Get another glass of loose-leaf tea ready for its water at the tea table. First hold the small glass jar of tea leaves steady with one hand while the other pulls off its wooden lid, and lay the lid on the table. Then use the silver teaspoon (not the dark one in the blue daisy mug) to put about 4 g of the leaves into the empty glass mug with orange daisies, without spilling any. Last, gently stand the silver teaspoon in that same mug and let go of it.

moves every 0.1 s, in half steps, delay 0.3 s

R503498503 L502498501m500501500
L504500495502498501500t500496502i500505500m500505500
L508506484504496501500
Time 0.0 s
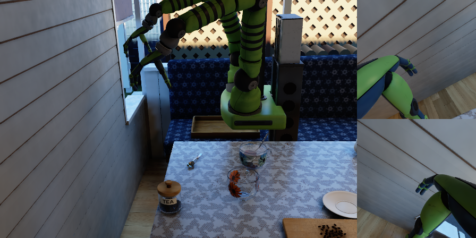C521 R444587733500600500401500511118t515472641i523610644m506610644e559516760 L470592591500600500599500489118t515527641i523390644m506390644e577515627

R502498501 L517516461509492504500i500505500m500505500
L525528435516488508500t500497501i500501500m500501500
L535540408522484510500t500492502i500504500m500502500
L540548389527480513500t500498500i500503500m500502500
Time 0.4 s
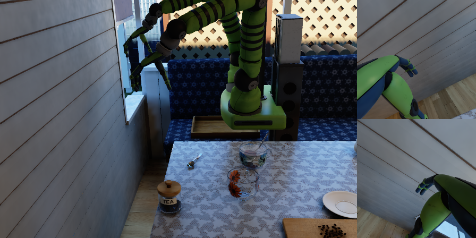C521 R444587733500600500401500511118t515472641i523610644m506610644e560516760 L471594589499600503600501491114t515523642i523395644m506395644e577515626

L544554378529478513500t500496501i500504500
L546556372531476514500t500492502i500506501m500505500
L549556371531474514500t500502499i500499500m500501500
L548556373531474514500i500498500
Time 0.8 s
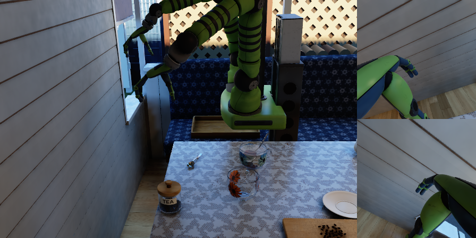C521 R444587733500600500401500511118t515472641i523610644m506610644e559516760 L476602571492598518600508503107t515519643i523398644m506397644e569518621

L548558373531476514500
L546560372531476514500
L546560372531476514500
L548560375531476514500
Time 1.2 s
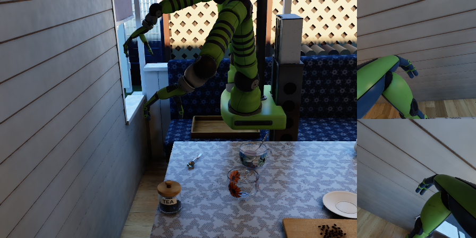C521 R444587733500600500401500511118t515472641i523610644m506610644e559516760 L484612548479591535597514521107t515520643i523398644m506398644e555526609

L549560375531476514500
L549562375531476514500
L546564378531474514500
L543566382531474514500
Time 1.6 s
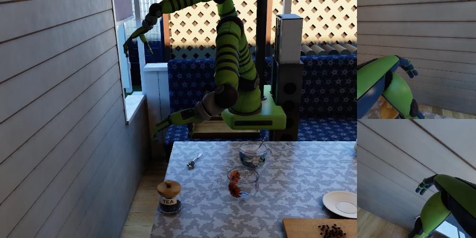C521 R444587733500600500401500511118t515472641i523610644m506610644e560516760 L491623525466581549591516538108t515521642i523398644m506398644e547545590

L533574395529476513500
L521588412529478513500
L506596434525480512500
L494596453522482510500
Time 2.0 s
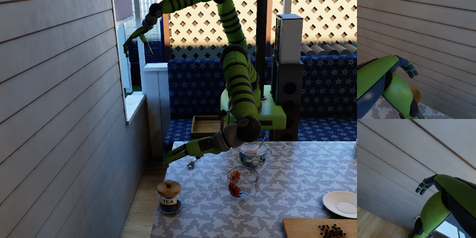C521 R444587733500600500401500511118t515472641i523610644m506610644e559516761 L498634504452567557583513554108t515521642i523398644m506398644e550571572

L489580472516486508500
L490558486511490506500
L494532493
L496514499502496501500
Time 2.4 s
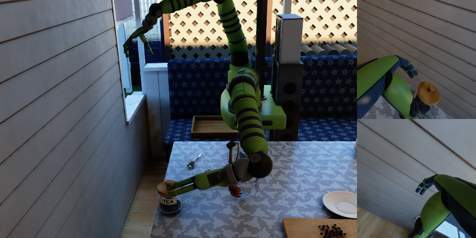C521 R444587733500600500401500511118t515472641i523610644m506610644e559516761 L497651494442555561576509564108t515521642i523398644m506398644e556595564

hold
L499496502
hold
Lt500499500m500501500
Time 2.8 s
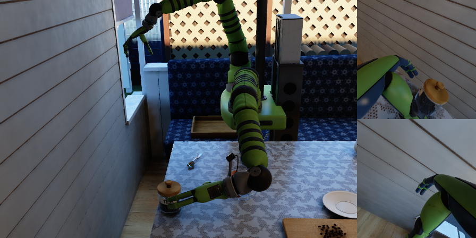C521 R444587733500600500401500511118t515472641i523610644m506610644e559516761 L496656493440553560574509566108t515521642i523398644m506398644e556600563

L500500506t500494501i500504500m500505500
L493504512
L481514521i500504500m500504500
L471522532i500501500m500501500
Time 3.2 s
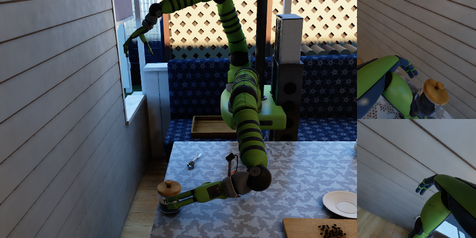C521 R444587733500600500401500511118t515472641i523610644m506610644e559516761 L496656493440553560574508567105t515519643i523398644m506399644e556599563

L464530540t500492501i500505500m500503500
L460530545t500501500i500501500m500501500
L466528538t500495501i500505500m500503500
L473522532t500504499i500499500m500499500
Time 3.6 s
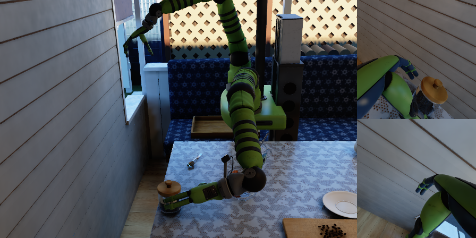C521 R444587733500600500401500511118t515472641i523610644m506610644e559516761 L491659497440552560574509567096t515514644i523403644m506403644e552596565

L481514523
L487508517t500502498
L495504509t500499499
hold
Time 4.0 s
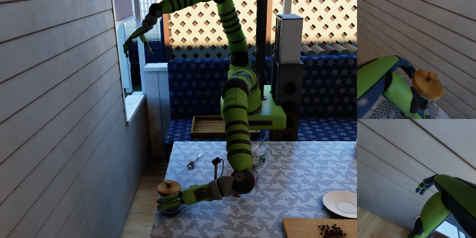C521 R444587733500600500401500511118t515472641i523610644m506610644e559516761 L485664503440553560574509567097t515516644i523405644m506404644e548592566

hold
L501498503t500501498
hold
hold
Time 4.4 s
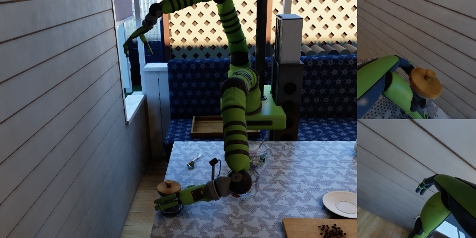C521 R444587733500600500401500511118t515472641i523610644m506610644e559516761 L484665504440553560574509567096t515514644i523404644m506404644e547592567

hold
hold
L503494503
hold
L503494503
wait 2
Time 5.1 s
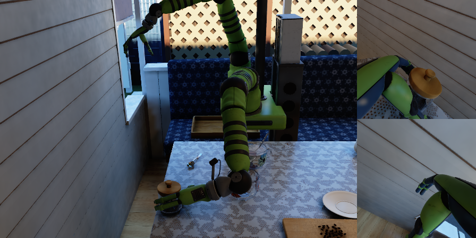C521 R444587733500600500401500511118t515472641i523610644m506610644e559516761 L484665504440553560574509567096t515514643i523404644m506404644e547592567

Lt500500502i500503500m500503500
Lt500493501i500509500m500509500
Lt500488501i500512500m500512500
Li500512500m500512500
Li500499500m500499500
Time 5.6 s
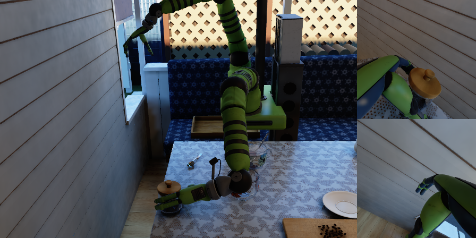C521 R444587733500600500401500511118t515472641i523610644m506610644e559516761 L484665505440553560574509567092t515514645i523407644m506407644e547592567

hold
Lt501493503i500507499m500504499
L502496501t501484506i499521498m500515498
Lt501473505i498529496m500520497
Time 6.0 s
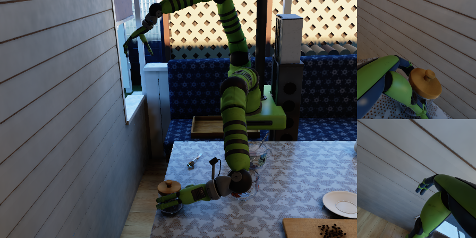C521 R444587733500600500401500511118t515472641i523610644m506610644e559516761 L484665505440553560574509567088t515511643i523408644m506408644e547592567

Lt501471503
Lt502469503m500513497
Lt502469504
hold
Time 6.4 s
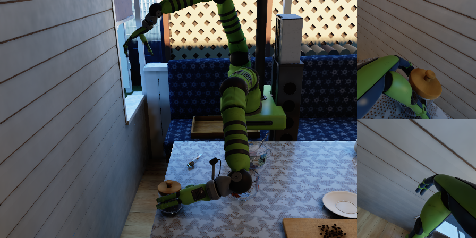C521 R444587733500600500401500511118t515472641i523610644m506610644e559516761 L484665504440553560574509567081t514510645i523414644m506413644e547592567

hold
Rt500503501i500497500m500497500 L501490503
R503496503t500508502i500491500m500491500 L501480503
Rt500511502i500488500m500488500 L502466507500502500500t503468505
R504496501t500510503i500488500m500488500 L503454514e492466510
R507500494500496500500t500510501i500488500m500488500 L507450533500506500500
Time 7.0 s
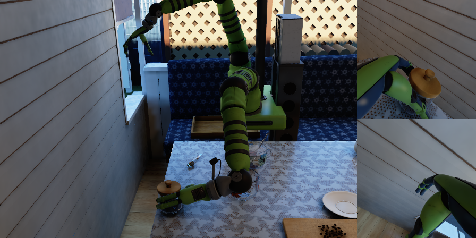C521 R444587733500600500401500511116t515476642i523607644m506607644e560516761 L484664505440553560574508567083t514510645i523413644m506412644e547591567

R510506485500490500500t500510500i500488500m500488500 L510456557500510500500
R519514467500478500500t500507499i500488500m500488500 L516468587499516502500
R528520449500468500500t500505500i500488500m500488500 L518480610499520502500
R540526428500456500500t500505501i500488500m500488500 L520490623500522500500
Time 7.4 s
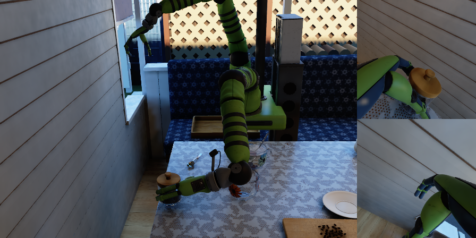C521 R444587732500600500400500509086t515489644i523591644m506591644e560516761 L485657510442553562576508564082t515509645i523413644m506412644e546582570

R546532413499446502500i500488500m500488500 L519494629500524500500
R551534404497442501500t500508499i500489500m500488500 L519496631500524500500t503468505e487440534
R553536400498440499500t500506500i500495500m500495500 L520496634500526500500
R553536400498440499500t500509501i500496500m500496500 L521496632500526500500
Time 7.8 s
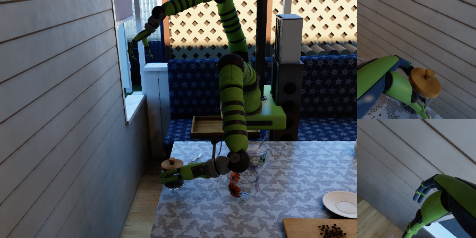C521 R450592720500600501401500484066t515494645i523576644m506576644e560515764 L489655531450553568583509555082t515509645i523413644m506412644e545568575

R551534400498438499500t500511501 L521496632500526500500
R553534400498438499500t500512501 L521496632500524500500
R553536400498438499500t500503501i500497500m500498500 L520496634501524498500i498526495m499516496
R553536400498440499500t500510502i499493498m500496499 L520496634501524498500
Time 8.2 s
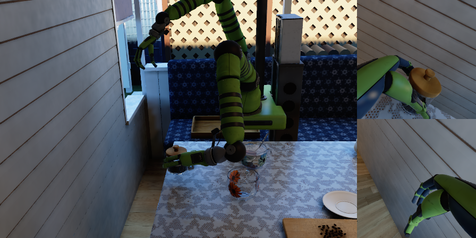C521 R459599701500600501415501448049t515504646i523569644m506569644e556516767 L493654555460553575591509541080t516507646i523412644m506412644e544558581

R552536398498440499500t499501500i500500499m500500499 L521496632500526500500
R552534398497440501500t500508500i500498499m500499499 L521498632500526500500
R553536400498438499500t500499499i501505501m500502501 L521498632500524500500
R553536400498438499500 L519498631500524500500
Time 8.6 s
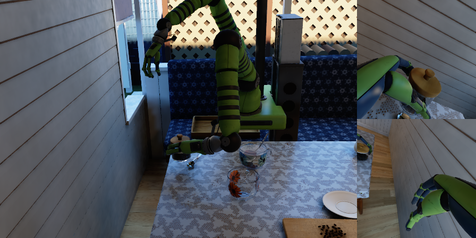C521 R468605682500600501440501420035t515514647i522564643m506566643e547520766 L497654579472553580596509528079t516506646i523412644m505412644e544549588

R553536400498440499500i500503501 L517502624500522500500
R551536400498440499500m500501500 L516512604500520500500t501470503
R551536400500440500500 L514522582500516500500
R551536400500438500500 L510534553
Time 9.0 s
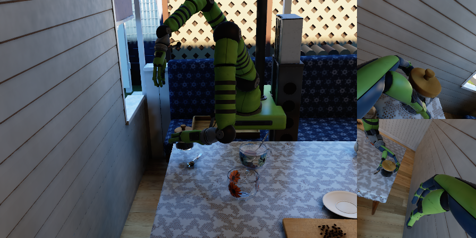C521 R477612664500600501475500403039t515514646i523568644m506568644e535527761 L501655602483553583599509514079t516506647i523412644m505412644e545544593

R553536400498438499500 L504538529
R553536400498440499500e460578414 L502536511500502500500
R552536402498442499500 L503528503
R550538408497446501500 L504516501
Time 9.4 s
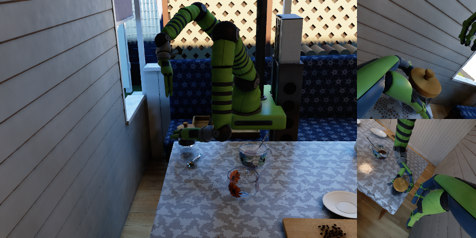C521 R486619645500600501513501401040t515514646i523568644m506569644e524540750 L503660614489553584599509507082t515509645i523412644m505412644e542546592

R543542416500450500500 L502508501
R537546424500458500500
R534548432500464500500 Lt501466504i499525495m501516496
R528546444499472502500
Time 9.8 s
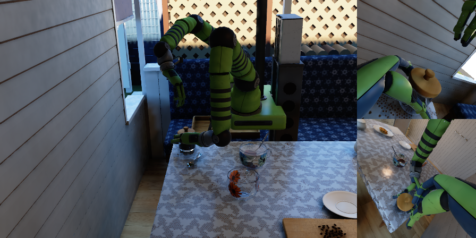C521 R494626628500600500546500411040t515514646i523568644m506569644e519554733 L503664614490553584599509507082t515509645i523412644m505412644e540549590

R523540457497478501500
R516528470498484499500
R512518481500490500500
hold
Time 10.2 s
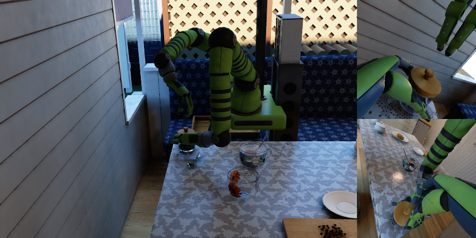C521 R499635616500600500563500422040t515514646i523568644m506569644e520568719 L503665614490553584599509507083t514509645i523412644m506411644e540549590

R505502498
hold
hold
Lt503466505
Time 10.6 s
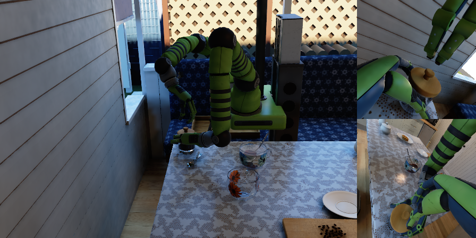C521 R500637614500600500567500425040t515514646i523568644m506569644e521572715 L503665614490553584599509507083t514509645i523411644m506411644e540549590

hold
hold
R503496503
hold
R503496503
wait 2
R503506503t500501500i500499500m500499500
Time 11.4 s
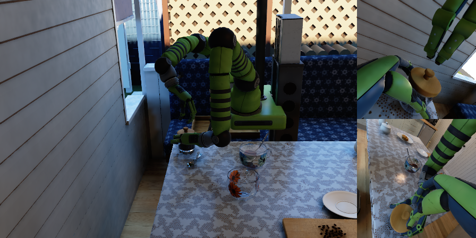C521 R500637614500600500566500425040t515514646i523568644m506569644e521572715 L503665614490553584599509507081t515507646i523411644m506411644e540549590

R504518506
R503536508
R503548508
R504550506
R502542505
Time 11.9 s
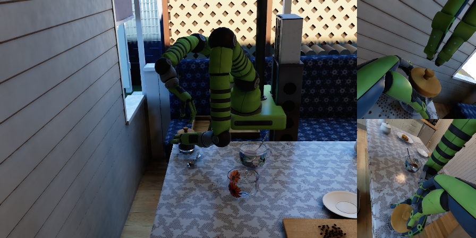C521 R500639614500600500566500425038t515514646i523567644m506568644e520573716 L503665614490553584599509507081t515507646i523411644m506411644e540549590

R503528503
R503516503
R504506501
Lt503467504i498527495m499518496
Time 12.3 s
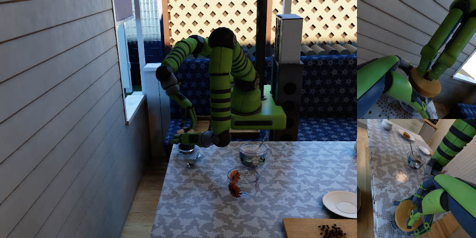C521 R501648615500600500566500425038t515515646i523567644m506568644e519575717 L503665614490553584599509507081t515507646i523411644m506411644e540549590

hold
hold
Rt500505500i500495500m500495500
hold
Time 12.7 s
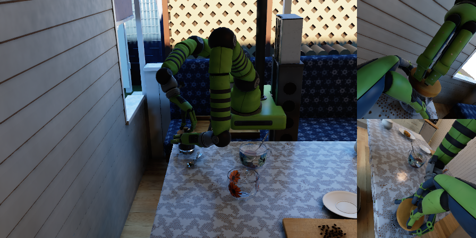C521 R501649615500600500566500425038t515515646i523567644m506568644e519575717 L503665614490553584599509507081t515506646i523411644m506411644e540549590

R501498503t500505500i500495500m500495500
Rt500505500i500495500m500495500
Rt500505500i500495500m500495500
Rt499505500i500495500m500495500
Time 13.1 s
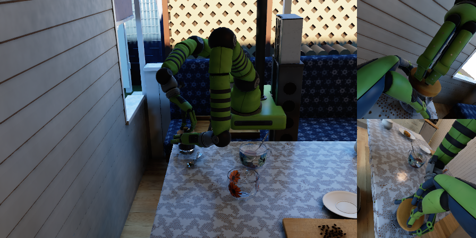C521 R501649615500600500566500425029t515519647i523563644m506563644e519575717 L503665614490553584599509507080t516506646i523411644m506411644e540549590

Rt499499500i500495500m500495500
Ri500495500m500500499
Rt500505500i500498499m500498499 Lt501468503
Rt501516500i499495497m500497498
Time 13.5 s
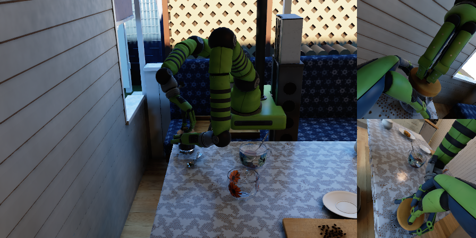C521 R500649615500600500566500425021t515523647i523558644m506559644e518575717 L503665614490553584599509507080t516506646i523411644m506411644e540549590

Rt502524499i498491495m500493497
Rt501518500i498492497m500494498
Ri498491497m500492498
Rm500492497 Lt501465504
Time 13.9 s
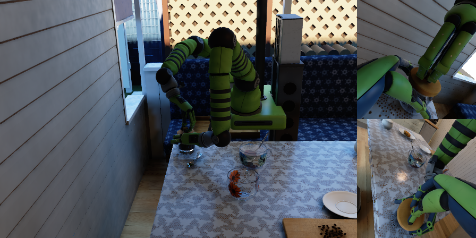C521 R500649615500600500566500425017t515525647i523556643m506558644e518575717 L503665614490553584599509507082t515508645i523411644m505411644e540549590

Rt501516499i498490496
Rt501515499i499491496 L501498503500500500500
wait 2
R504496501
R504492501
R504488501
R504482501t502518499i498490496m500492496
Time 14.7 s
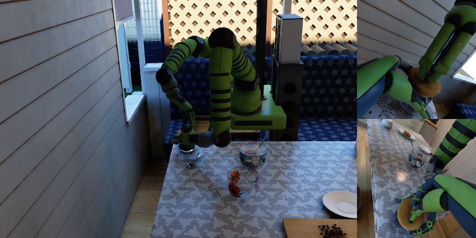C521 R501649615500600500566500425016t515526647i523555643m506558644e518575717 L503665614490553584599509507082t515508645i523411644m506411644e540550590

R502476501t502521499i498489496m500491496
R501474503t502518499i498490496
R501466503t502514500i498492497m499492496
R501458503
R501460503
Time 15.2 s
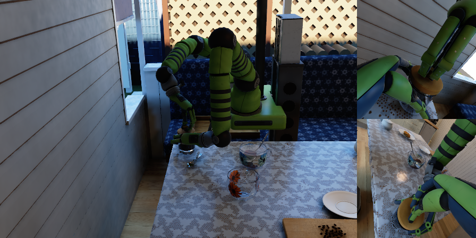C521 R501646615500600500566500425015t515527647i524555643m506558644e519574717 L503665614490553584599509507082t514508645i523411644m505411644e540550590

R501468503
hold
hold
Lt503465504m500518495
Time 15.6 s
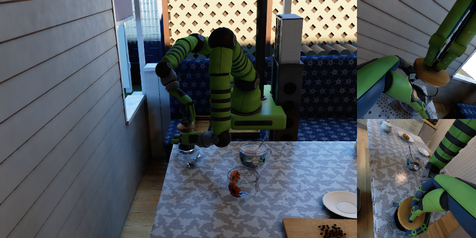C521 R501640615500600500566500425015t515527647i523555643m505558644e520572717 L503665614490553584599509507082t514508645i523411644m505411644e540549590

hold
hold
R512496507 Lt501483505i499514499m500509498
R525496512 L503498499t499500500i500501500m500500501
R548496520 L503496499t499502501i500499500m500499500
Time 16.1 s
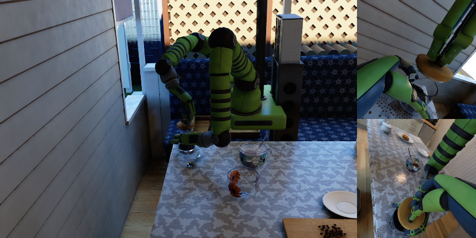C521 R501639615500600500566500425015t515527647i523555643m505558644e520571717 L503665614490553584599509507082t515508645i523411644m506410644e540549590

R568498524 Lt500501498i500498500m500498500
R592500522 L503496499t500503499i500497500m500498500
R608504515 L503496499t501502498i500497500m500497500
R610514503t500514499 L503496499t501510498i500490500m500490500
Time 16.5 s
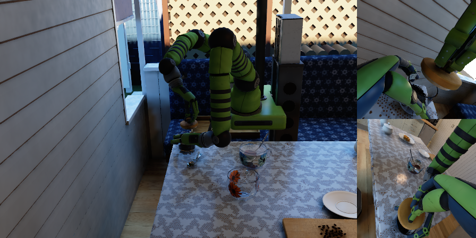C521 R508639618500600500566500425015t515527647i523555643m505558644e520565722 L503665614490553584599509507084t514509646i523410644m506409644e540549590

R601526493 L501494496t501510498
R578544485 L503488486t500508498i500494499m500494499e497498503
R558558483 L506478472t500502499
R531572486 L508462452t500500499
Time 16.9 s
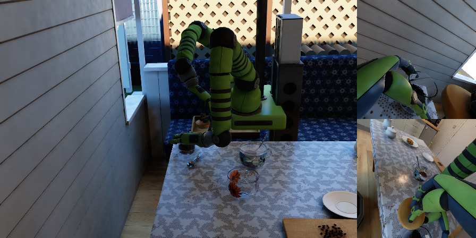C521 R526641618499600500566501425015t515527647i523555643m505558644e524557724 L503664613490553584599509507102t515517644i523401644m506400644e540549590

R512578490 L512448436t500500499
R503574493 L511430427497500501500t500500499
R500562494 L512420430496502500500
R501544498 L511422442485506501500
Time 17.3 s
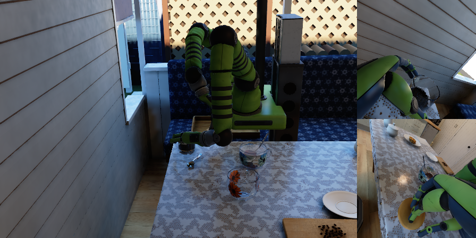C521 R533654615500600500566501425015t515527647i523555643m505558644e525562719 L504659605490553584599509507104t515519643i523400643m506399643e542546591

R500530500 L511434455473510503500
R500516500 L507454471459516506500
R502508501 L507472481452520508500
L505488491464516505500
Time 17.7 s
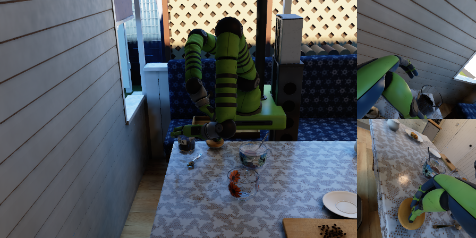C521 R533663615500600500566500425015t515527647i523555643m505558644e523567717 L505646594492560580599510503104t515518643i523400643m506399643e548538596

R501500503 L503494497
hold
L502498501
hold
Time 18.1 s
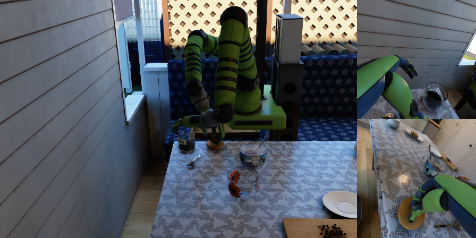C521 R533664614500600500566500425015t515527647i523555643m505558644e523568716 L506644590496576565599513491104t515518643i523400643m506399643e553532602

hold
hold
L501500503
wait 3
Rt500511500i499494498m501494498 L504498500478508502500t500498500i500504501m500503501
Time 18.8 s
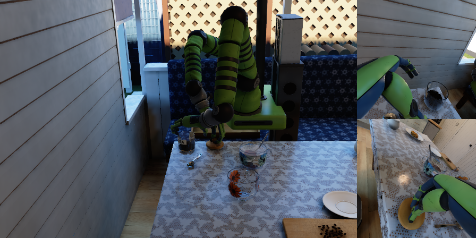C521 R533665614500600500566500425015t515527647i523555643m505558644e523568716 L506644590496576565599513491104t515518643i523400643m506399643e553532602

R504496501t500504500i500498499m500498499 L506500496456516504500t500496503i500510501m500509501
Rt500499500i500501500m500501500 L509506493440522507500t500489500i500513500m500512500
R504494501t500499500i500501500 L511516489437524508500i500511500m500512500
Rt500498500i500502500m500501500 L511532487437524508500t500490499i500511500m500512500
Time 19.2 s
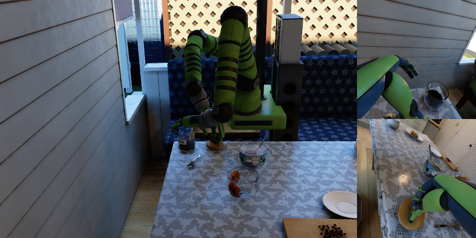C521 R533665614500600500566500425015t515527647i523555644m506559644e523568716 L507645590497580560598513487101t515517643i523402644m506401644e555529605

R502494501t500498500i500502499m500502499 L512544485437524508500t500495500i500512500m500512500
R501492503t500494500i500507499m500505499 L513550488442522506500i500512500m500512500
R501486503t500493500i500507500m500506499 L513546488449518504500t500493499i500512500m500512500
R499472502499502497500i500505501m500504500 L510536491462514505500t500494500i500512500m500512500
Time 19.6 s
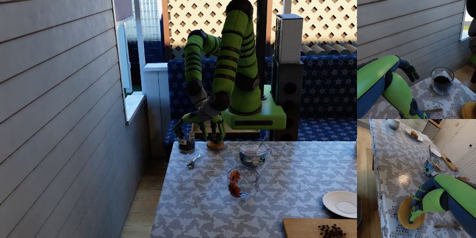C521 R533664614500600500566500425020t514524647i523558644m505561645e523568716 L508650585499597525595509469078t515509647i523417644m506416644e560524611

R495454502498506495500m501500500 L507524494475510503500t500490501i500511500m500512500
R486436503496514488500 L505512498487506501500t500489502i500506500m500506500
R475428503495524479500 Lt500488502i500503500m500504500
R462426505493538467500 Lt500488501i500501500
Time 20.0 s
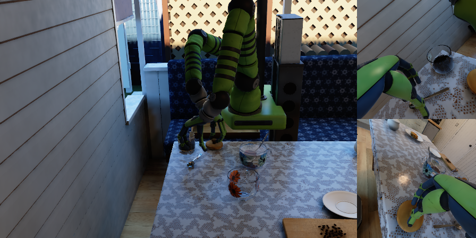C521 R533661615501600500566500425033t514518647i523565644m506566644e523566718 L510658581497600496590501457054t515501645i523432644m506432644e561523612

R452424508490548458500 L501498503t500490500
R447426510489554451500 Lt500499500i500503499m500502499
R444430511488558448500e453502574 Lt500491501i499508497m500504498
R444440507488558448500 Lt500499500i500501500m501500500
